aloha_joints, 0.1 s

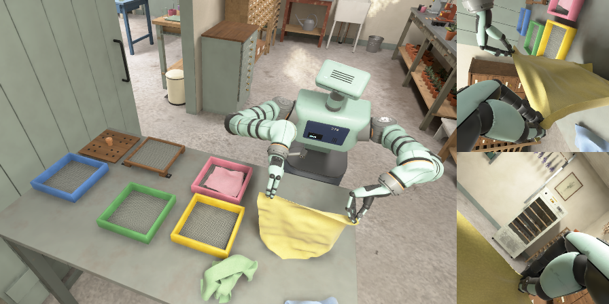R joints 105 56 -51 88 73 -91 80, 724 -155 264, 42 -1 -91, 91 0 42, 0, tips 11 33 105, 16 42 105, 4 39 105. L joints 112 44 -49 56 121 -85 -33, 724 84 263, 50 0 -87, -7 100 -4, 0, tips 11 -37 105, 19 -40 105, 3 -43 106. Torso joints 111. Base. Camera 1279 -128 858, -74 -22 -63, -32 95 4
[1.956, 0.776, -0.860, 0.980, 2.104, -1.484, -0.578, 0.00, 0.011, -0.037, 0.105, 0.019, -0.040, 0.105, 0.003, -0.043, 0.106, 1.825, 0.974, -0.886, 1.536, 1.265, -1.588, 1.397, 0.00, 0.011, 0.033, 0.105, 0.016, 0.042, 0.105, 0.004, 0.039, 0.105, 0.111, 0.000, 0.000, 0.000]

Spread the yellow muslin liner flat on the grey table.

[1.956, 0.778, -0.860, 0.982, 2.102, -1.483, -0.575, 0.00, 0.014, -0.052, 0.099, 0.016, -0.030, 0.100, 0.004, -0.037, 0.103, 1.824, 0.975, -0.886, 1.536, 1.265, -1.587, 1.395, 0.00, 0.014, 0.049, 0.099, 0.016, 0.030, 0.100, 0.004, 0.035, 0.103, 0.111, 0.000, 0.000, 0.000]
